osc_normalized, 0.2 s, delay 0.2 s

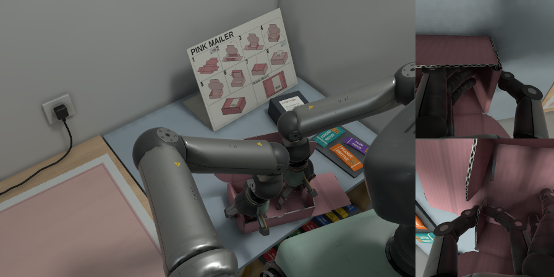R 509 -192 36, 6 -26 -96, -8 96 -26, 0, tips 0 -12 145, 23 84 141, 0 3 144, -23 79 144. L 478 11 41, 27 9 -96, 8 99 12, 22, tips 0 20 144, 23 -22 147, 0 -20 146, -23 -21 146. Base. Camera -78 323 1059, 63 -23 -74, -35 -94 0

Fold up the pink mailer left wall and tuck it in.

[0.000, 0.000, 0.000, 0.000, 0.000, 0.000, 1.00, 0.000, 0.000, 0.000, 0.000, 0.000, 0.000, 0.000, 0.000, 0.000, 0.000, 0.000, 0.000, 0.001, 0.005, 0.000, -0.023, -0.001, 0.002, 0.93, 0.000, -0.007, -0.001, 0.000, 0.008, 0.000, 0.000, 0.006, 0.002, 0.000, 0.007, -0.002, 0.000, 0.000, 0.000]
